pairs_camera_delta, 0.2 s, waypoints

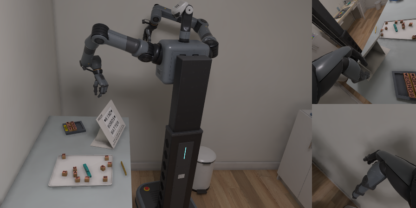R -64 -473 1965, -8 90 42, -32 -42 85, 96, tips 17 -13 122, 29 106 123, 6 107 125, -18 107 121. L -385 -63 1744, -30 88 37, -80 -44 40, 9, tips 17 -29 123, 25 -64 125, 6 -44 75, -13 -40 67. Base. Camera 959, 8 -90 -42

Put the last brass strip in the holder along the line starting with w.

R: position x=+0 y=+0 z=-1 rotation rx=+0.1 ry=+0.0 rz=+0.1 | L: position x=+59 y=+33 z=-22 rotation rx=+3.7 ry=-5.2 rz=-3.7 grip=+1 thumb thumb_x=+0 thumb_y=+0 thumb_z=+0 index index_x=+0 index_y=+0 index_z=+0 middle middle_x=+0 middle_y=+0 middle_z=+0 ring ring_x=+0 ring_y=+0 ring_z=+0 | base forward=+0 left=+0 turn_left=+0.0
